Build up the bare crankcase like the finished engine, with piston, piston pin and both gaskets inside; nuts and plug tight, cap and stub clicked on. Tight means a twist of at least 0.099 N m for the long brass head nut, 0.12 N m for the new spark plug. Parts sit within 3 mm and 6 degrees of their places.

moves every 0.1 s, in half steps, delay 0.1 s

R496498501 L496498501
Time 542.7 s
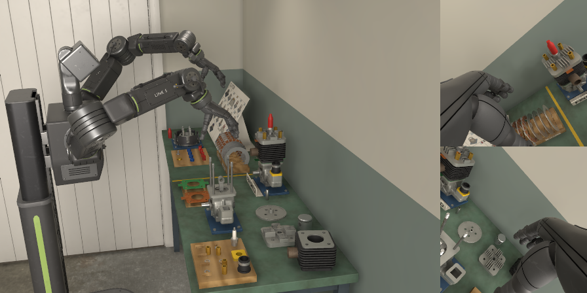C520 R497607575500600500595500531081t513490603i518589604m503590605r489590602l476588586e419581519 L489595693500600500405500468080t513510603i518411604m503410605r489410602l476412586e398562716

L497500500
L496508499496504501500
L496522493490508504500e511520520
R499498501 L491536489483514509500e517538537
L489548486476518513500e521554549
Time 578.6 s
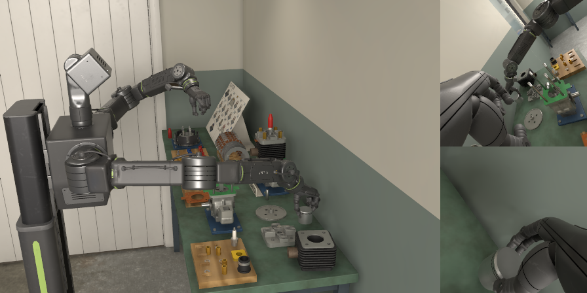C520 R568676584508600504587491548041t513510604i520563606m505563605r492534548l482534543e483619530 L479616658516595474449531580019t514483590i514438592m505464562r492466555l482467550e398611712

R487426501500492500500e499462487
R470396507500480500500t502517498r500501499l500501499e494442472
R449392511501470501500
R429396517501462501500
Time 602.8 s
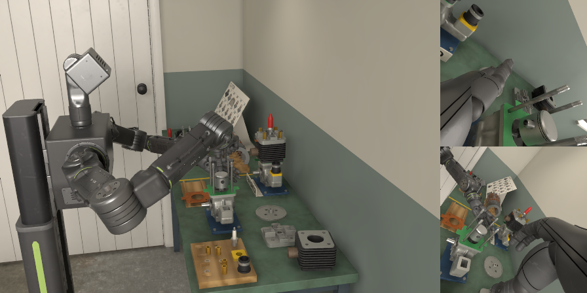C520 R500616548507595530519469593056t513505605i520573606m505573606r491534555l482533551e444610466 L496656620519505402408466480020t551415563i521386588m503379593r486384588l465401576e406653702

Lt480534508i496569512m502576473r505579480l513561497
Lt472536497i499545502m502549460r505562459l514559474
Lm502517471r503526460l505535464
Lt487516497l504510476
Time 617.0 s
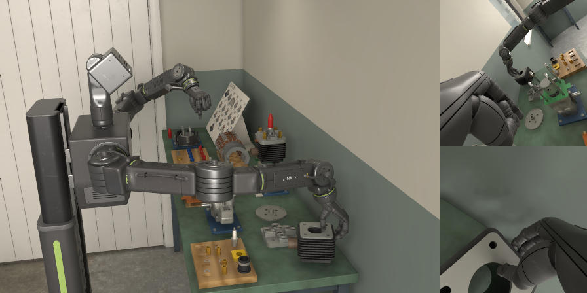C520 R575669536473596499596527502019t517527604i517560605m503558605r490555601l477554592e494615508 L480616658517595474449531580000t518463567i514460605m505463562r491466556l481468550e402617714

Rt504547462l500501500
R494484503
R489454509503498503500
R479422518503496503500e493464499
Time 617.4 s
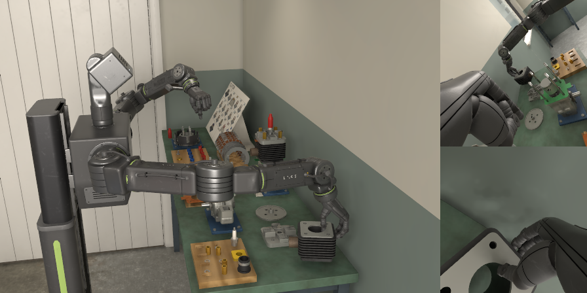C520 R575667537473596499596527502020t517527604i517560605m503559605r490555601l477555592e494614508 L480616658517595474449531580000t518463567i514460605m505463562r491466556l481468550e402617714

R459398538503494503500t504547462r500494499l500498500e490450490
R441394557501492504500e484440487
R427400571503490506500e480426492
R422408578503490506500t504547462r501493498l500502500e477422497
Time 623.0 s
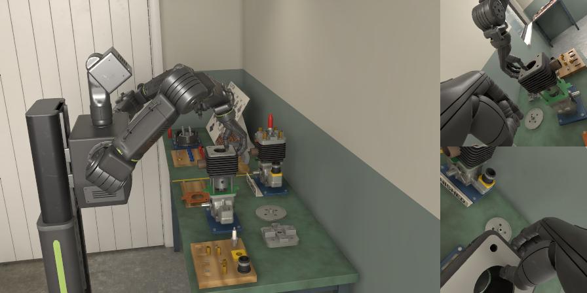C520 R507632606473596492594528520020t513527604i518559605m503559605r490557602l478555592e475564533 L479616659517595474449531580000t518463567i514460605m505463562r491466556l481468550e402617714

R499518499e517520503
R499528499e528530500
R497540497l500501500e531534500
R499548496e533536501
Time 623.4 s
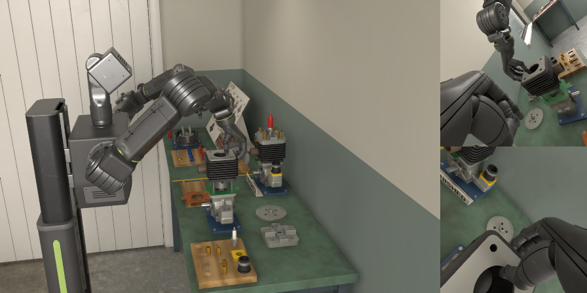C520 R507637606473596491594528520020t513527604i518559605m503559605r490557602l477554592e479568533 L479616659517595474449531580000t518463567i514460605m505463562r491466556l481468550e402617714

R499544496e528534503
R497532497e524532501
R497518497l500498500
R497514497t503540475i499475490m501486494r500493498l500499500
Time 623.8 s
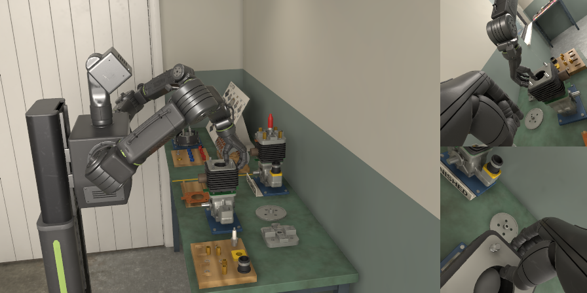C520 R507646606473596491594528520020t513527604i518559605m503559605r490557602l477555592e483572533 L480616659517595474449531580000t518463567i514460605m505463562r491466556l481468550e402617714

R497506497t499515495i500491498m501495499r500498499
Rt500499500i500501500m500501500r500501500l500501500
R497498497499500501500t500499500r500502500l500502500 L497498497
Rt500499499i500502500m499502500r500502500l500503500
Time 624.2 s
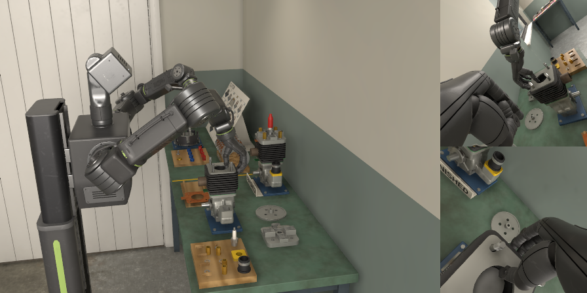C520 R507647606473596491594528520023t514525604i518561605m503560605r489559602l477555592e483573533 L479616659517595474449531580000t518463567i514460605m505463562r491466556l481468550e402617714

Rt500499499i500502500m500502500r500502500l500504500
Rt500494500i500505500m500506500r500505500l500508500
Rt499489500i500506500m500506500l500507500
Rt499492501i500504500m500503500r500502500
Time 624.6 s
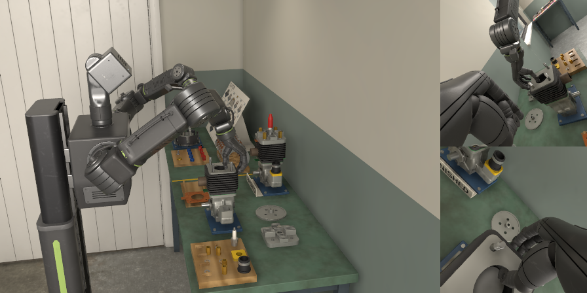C520 R507647606473596491594529520031t514521604i518565605m503564605r489562602l477561592e483573534 L479616659517595474449531580000t518463567i514460605m505463562r491466556l481468550e402617714

Rt499496500i499500500m500499500
Ri500497500m501497500
Rt500501500i500495500m501496500
hold
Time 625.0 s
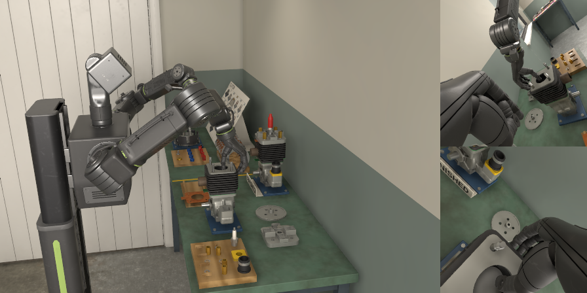C520 R507647606473596491594529520037t513515604i518566605m503565605r489563602l477564592e483573534 L479616659517595474449531580000t518463567i514460605m505463562r491466556l481468550e402617714

hold
hold
hold
R499486499
R497472497
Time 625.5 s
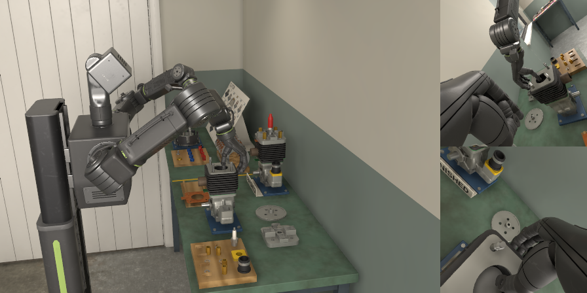C520 R507647606473596491594529520034t513516604i518563605m504562605r489563602l477564592e483573534 L479616659517595474449531580000t518463567i514460605m505463562r491466556l481468550e402617714

R497450497
R497434497
R500430497
R499434499e483478494
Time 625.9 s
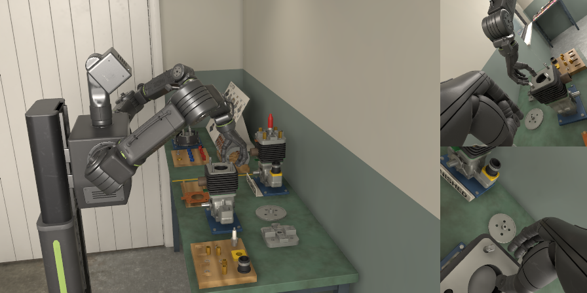C520 R507637606473596491594529520034t513516604i518563605m504562605r489563602l477564592e481571532 L479616659517595474449531580000t518463567i514460605m505463562r491466556l481468550e402617714

R500440497e477472500
R499444499e472466506
R497460497e477476506
hold
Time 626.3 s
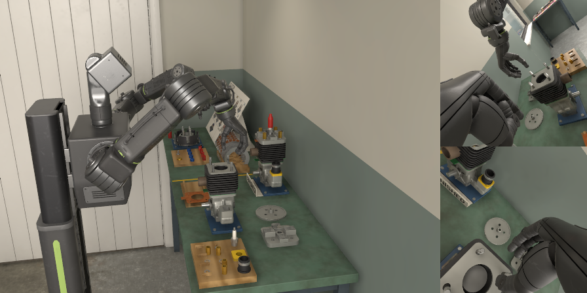C520 R507628606473596491594529520034t513516604i518563605m504562605r489563602l477564592e477565532 L479616659517595474449531580000t518463567i514460605m505463562r491466556l481468550e402617714

hold
hold
hold
hold
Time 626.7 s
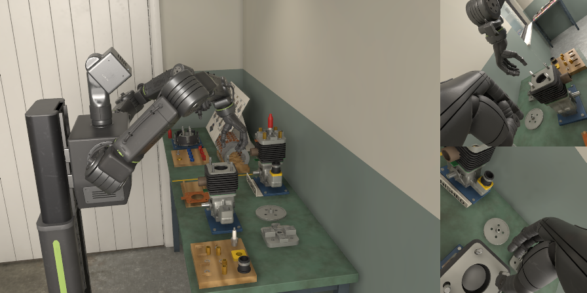C520 R507627605473596491594529520034t513516604i518563605m504562605r489563602l477564592e476565532 L479616659517595474449531580000t518463567i514460605m505463562r491466556l481468550e402617714

hold
B496501500
B484502501
B469504502
B462505503
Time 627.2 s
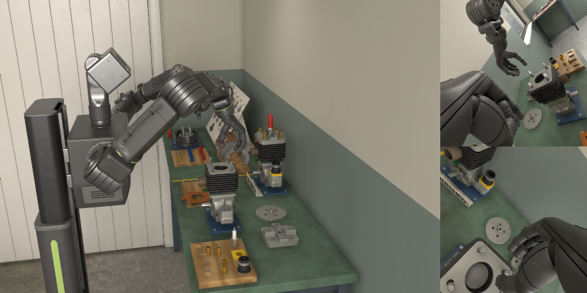C520 R502628606472596491593529520034t513516604i518563605m504562605r489563602l477564592e470565532 L475617659516595474449531580000t518463567i514460605m505463562r491466556l481468550e395617714

B466504503
B481502502
hold
L520506497500500503500
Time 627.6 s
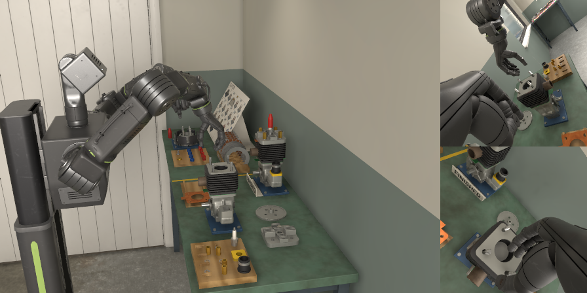C520 R489626605473596491594528521034t513516604i518563605m504562605r489563602l477564592e461565532 L462616658518595474448531580000t518463567i514460605m505463562r491466556l481468550e386617713

hold
hold
hold
hold
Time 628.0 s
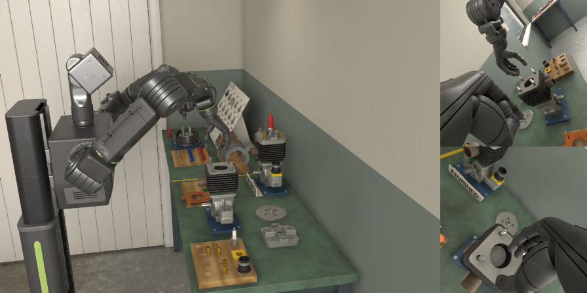C520 R491627606473596491594529520034t513516604i518563605m504562605r489563602l477564592e462565532 L464616659517595474448531580000t518463567i514460605m505463562r491466556l481468550e386617713

hold
hold
hold
hold
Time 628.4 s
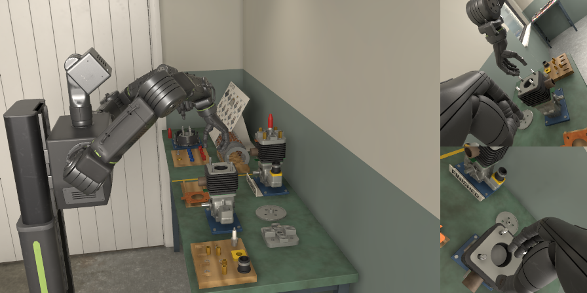C520 R492627606473596491594529520034t513516604i518563605m504562605r489563602l477564592e462565532 L464616659517595474448531580000t518463567i514460605m505463562r491466556l481468550e386617713

hold
hold
Lt500500504i499495501
Lt499505521i498481504
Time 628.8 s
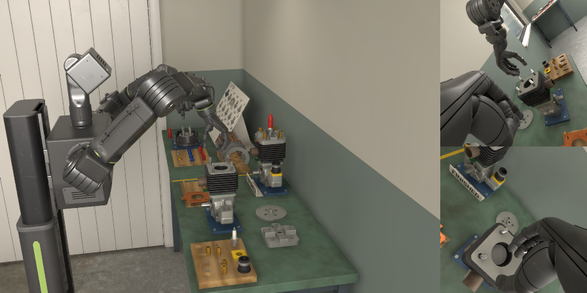C520 R492627606473596491594529520034t513516604i518563605m504562605r489563602l477564592e462565532 L464616658517595474448531580000t517463568i514459605m505463562r491466556l481468550e386617713

Lt497523535i498465502
Lt495543531i499459498l501499500
Lt496541517
Lt498528503
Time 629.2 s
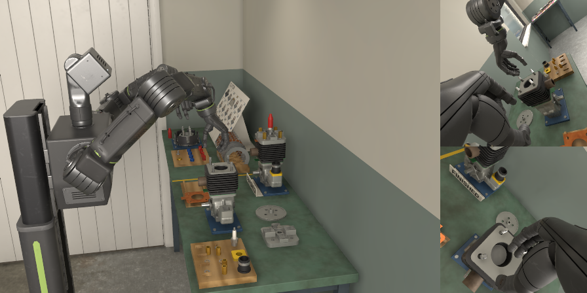C520 R492627606473596491594529520034t513516604i518563605m504562605r489563602l477564592e462565532 L464616658517595474448531580042t513498605i513421607m505463562r491466556l482467550e386617713

Lt500513499i500490497
hold
hold
R500494472501486493500 L504534493504506501500t500498500i500501500
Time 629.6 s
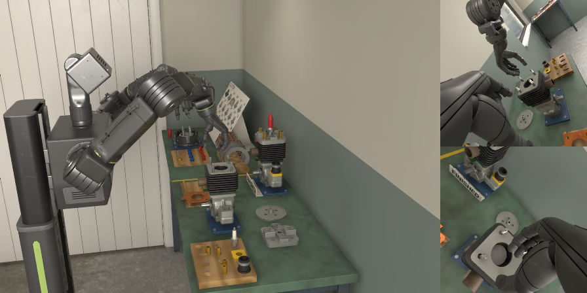C520 R492627606473596491594529520034t513516604i518563605m504562605r489563602l477564592e462565532 L464616658517595474448531580058t513510603i513414605m505463562r491466556l482467550e386617713

R501490448506472486500 L510568487507512504500t500493501i500507498
R504484428508460480500 L514602480513518507500t500490498i500511491
R504484422510458479500 L517614477514518508500t499487493i500509490
R504484422511458480500e483522390 L516620479516520507500t500487487i501509488
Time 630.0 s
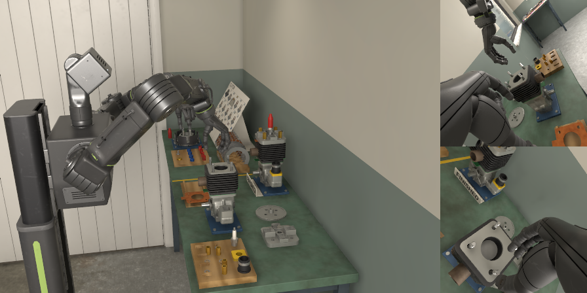C520 R493625596484598490590518539034t513516604i518563605m504562605r489563602l477564592e460566517 L466631656512597478454525586041t513499602i513427599m505463562r491466556l482467550e389620713

R506484424510458482500e479530388 L517624480516520507500t500490488i501509493
R506484424511458483500e477540387 L516624482517520506500t501490493i501510496
R504486422514458483500e476554388 L517622480517520506500t500496500i499498500
R506486421516458484500 L518622479516520504500t500495499i500504499m500500499r500500498l500500499
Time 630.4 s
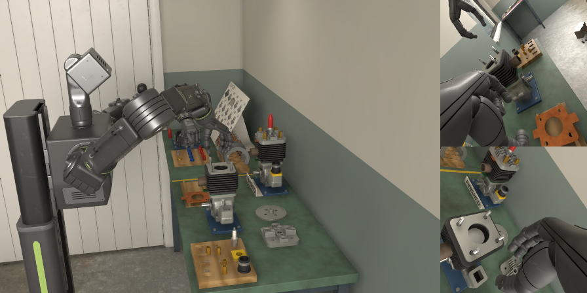C520 R495623583497600495578505562034t513516604i518563605m504562605r489563602l477564592e457572497 L469653654505599486464515592025t513487591i513436592m505463562r491466556l482467550e395626713

R506486421516458484500 L517622477516522504500t500496499i500502499m501500500r500500499
R506484421517458486500 L516620479517520503500t500499498
R507484422517458486500 L516616482517520503500t500497499i501505499m500500499r500500499l501500499
R507486422517458489500 L513602484514518503500t500499500i500501500m499500500r500500501l501500501e544536482
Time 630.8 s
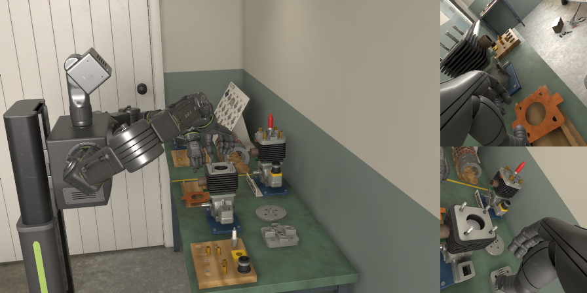C520 R496620570506600506560491580034t513516604i518563605m504562605r489563602l477564592e451586479 L472674650501600495476505597020t513484590i514438591m506463562r491466555l482467549e403634710

R508486421518458490500 L511584486513514501500t500499500i500502500r501500500l501500500
R508486421520458491500 L506550492508508500500i500498500m500500501r500500501l500500501
R507486422520456491500 L501524496i500499500
R507486422520456491500
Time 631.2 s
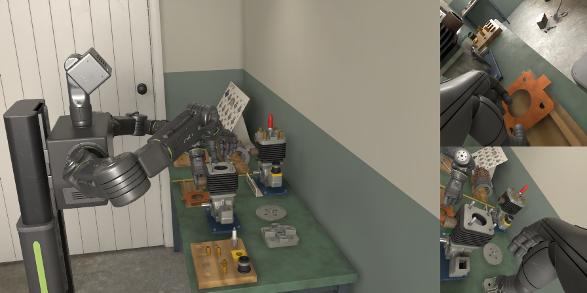C520 R498618556508598520538478590034t513516604i518563605m504562605r489563602l477564592e445600469 L474686649500600500482500598019t513483590i514439591m505463562r492466555l482467550e408638708

R507486428521460493500
R506490449516472496500
hold
hold
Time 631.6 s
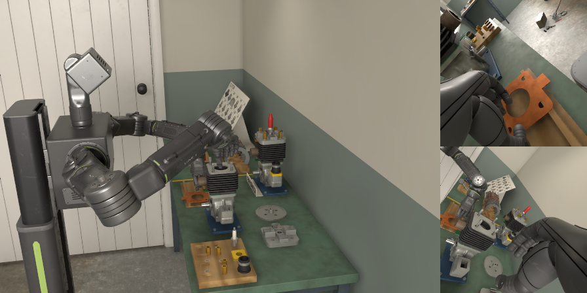C520 R500616547506595531520468593034t513516604i518563605m504562605r489563602l477564592e442606466 L474686649500600500482500598019t513483590i514439591m505463563r491466556l482467550e408638708

L497498500
hold
R497498500
hold
hold
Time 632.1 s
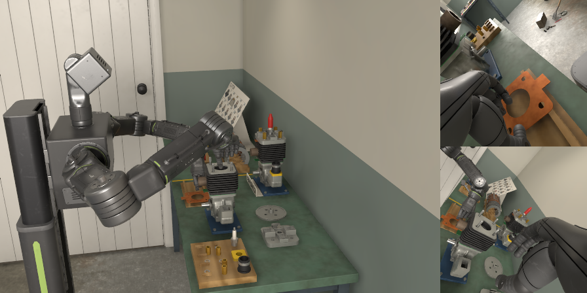C520 R500616547506595531519469593034t513516604i518563605m504562605r489563602l477564592e442605466 L474686649500600500482500598019t513483590i514439591m505463563r491466556l482467550e408638708

R499500501
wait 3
L499506501
L500514503
L500522503
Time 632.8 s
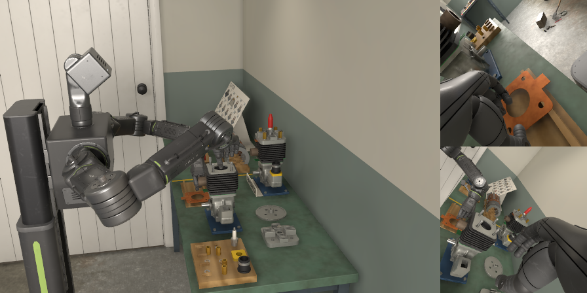C520 R500616547506595531519469593034t513516604i518563605m504562605r489563602l477564592e442605466 L474687649500600500482500598019t513483590i514439591m505463563r491466556l482467550e408638708

L499524501
L499524501
L499522501
L499516501
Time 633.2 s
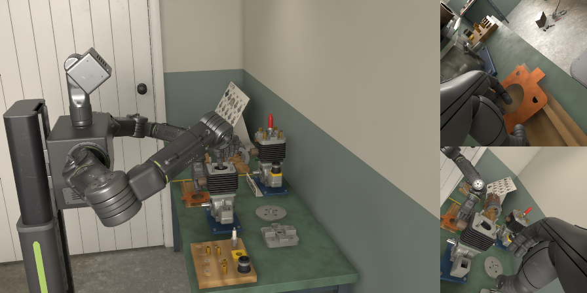C520 R500616547506595531519469593034t513516604i518563605m504562605r489563602l477564592e442605466 L474691649500600500482500598019t513483590i514439591m505463563r491466556l482467550e408640707

hold
L497504500
hold
Lt501495500i500504500
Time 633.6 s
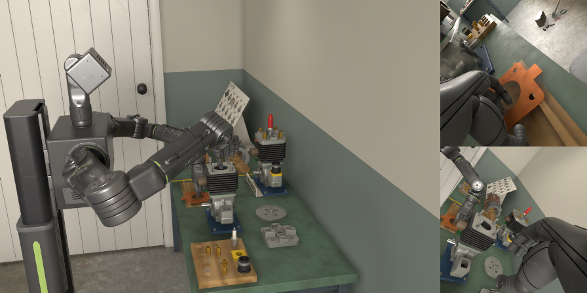C520 R500616547506595531519469593034t513516604i518563605m504562605r489563602l477564592e442605466 L474692649500600500482500598019t513483590i514439591m505463563r491466556l482467550e408640707

hold
Li501504500
Li500504500
Lt500498500i500504500
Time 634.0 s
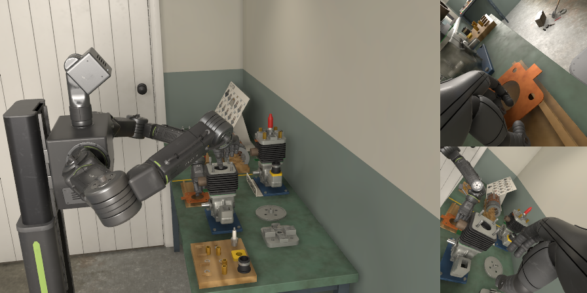C520 R500616547506595531519469593034t513516604i518563605m504562605r489563602l477564592e442605466 L474692649500600500482500598012t514478590i514443591m505463563r491466556l482467550e408640707

Li500504500
Lt500497500i500504500
Lt500497500i500504500
Lt500499500i500500501
Lt500499499i500502499m500500499r500500499l500500499
Lt501496498i501505497m500500497r500500498l500500498
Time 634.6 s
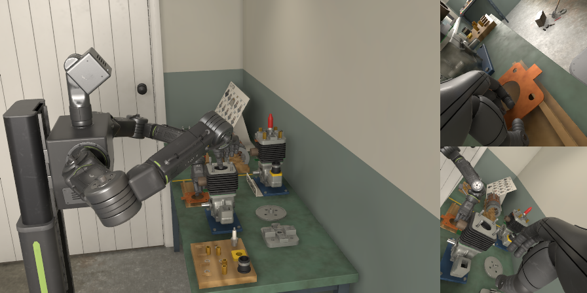C520 R500616547506595531519469593034t513516604i518563605m504562605r489563602l477564592e442605466 L474692649500600500482500598008t514476590i515447592m505463562r491466555l482467550e408640707

Lt501494497i502507496l501500498
L499496499t501495498i501506497m500500497r500500497l501499498
L497494500t500497499i500504499m500500497l501499498
L499490501i500503500r500500498l500500498
L499482501m500500498r500500498l500500498
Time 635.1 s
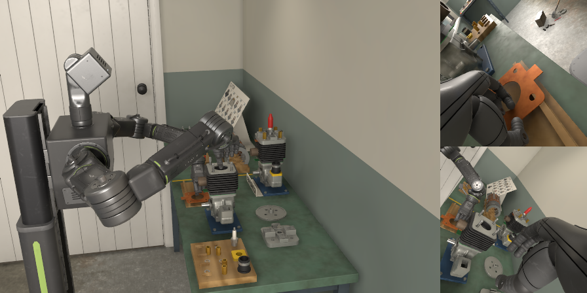C520 R500616547506595531519469593034t513516604i518563605m504562605r489563602l477564592e442605466 L474692649500600500482500598006t514475590i515449591m505463558r491466552l482466547e408640707

L500472500r500499498
L499464499
L499464499
hold
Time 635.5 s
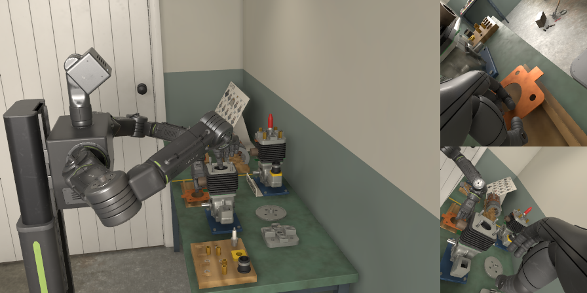C520 R500616547506595531519469593034t513516604i518563605m504562605r489563602l477564592e442605466 L474687649500600500482500598006t514474589i515448592m505463557r492465550l482466545e408639708

hold
hold
hold
L499464501
L499426501
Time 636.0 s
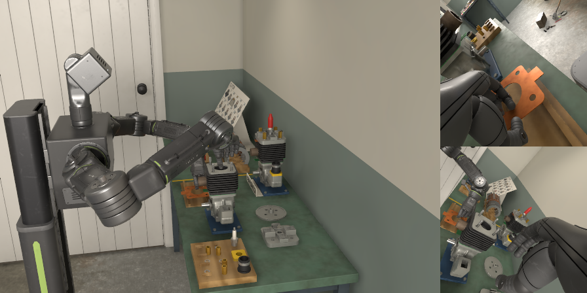C520 R500616547506595531519469593034t513516604i518563605m504562605r489563602l477564592e442605466 L474685649500600500482500598006t514474589i515448592m505463557r492465550l482466545e408638708

L499392501t501498500i501504497
L499380499e513462504
L499374499497500500500e516448504
L500372497e514436506
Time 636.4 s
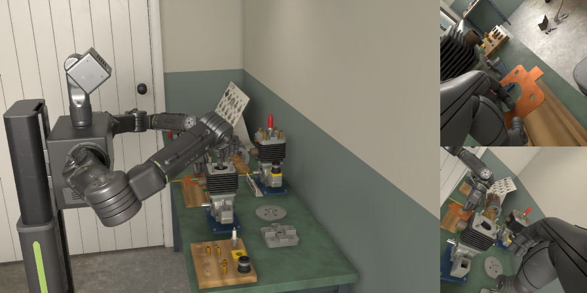C520 R500616547506595531519469593034t513516604i518563605m504562605r489563602l477564592e442605466 L474668649500600500482500598006t515475590i515449591m505463557r492465550l482466545e409631709

L504374490496500501500e521430501
L510378479496500501500e534428494
Re501498501 L523388460496502501500e548426483
L534400441494500500500e561426473
